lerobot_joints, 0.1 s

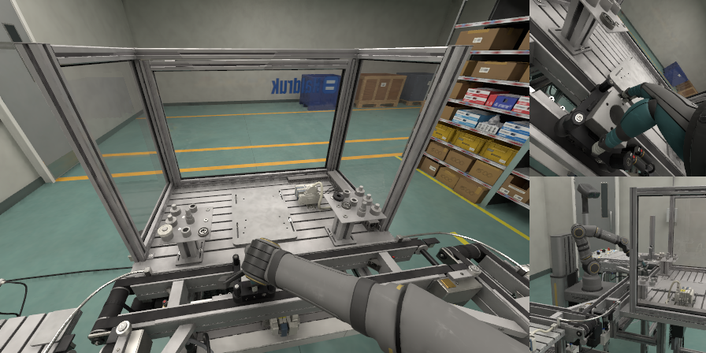R joints -52 -27 -17 138 -43 42 60, 354 126 70, 0 0 -100, 100 1 0, 81, tips 13 -10 103, 20 89 104, 5 90 105. Torso joints 477. Base. Camera 27 145 571, 84 -13 -53, -16 -99 0
{"j1.pos": -51.9, "j2.pos": -26.6, "j3.pos": -17.4, "j4.pos": 138.5, "j5.pos": -42.8, "j6.pos": 42.2, "j7.pos": 59.8, "grip.pos": 100, "thumb_x.pos": 12.6, "thumb_y.pos": -10.4, "thumb_z.pos": 103.3, "index_x.pos": 19.7, "index_y.pos": 89.1, "index_z.pos": 104.3, "middle_x.pos": 5.2, "middle_y.pos": 89.6, "middle_z.pos": 105.1, "t1.pos": 476.6, "forward.pos": 0.0, "left.pos": 0.0, "turn_left.pos": 0.0}

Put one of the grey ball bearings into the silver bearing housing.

{"j1.pos": -52.6, "j2.pos": -27.8, "j3.pos": -17.4, "j4.pos": 135.9, "j5.pos": -41.0, "j6.pos": 45.5, "j7.pos": 57.3, "grip.pos": 92, "thumb_x.pos": 12.6, "thumb_y.pos": -3.4, "thumb_z.pos": 104.3, "index_x.pos": 19.7, "index_y.pos": 79.1, "index_z.pos": 105.3, "middle_x.pos": 5.2, "middle_y.pos": 81.6, "middle_z.pos": 105.1, "t1.pos": 476.6, "forward.pos": 0.0, "left.pos": 0.0, "turn_left.pos": 0.0}
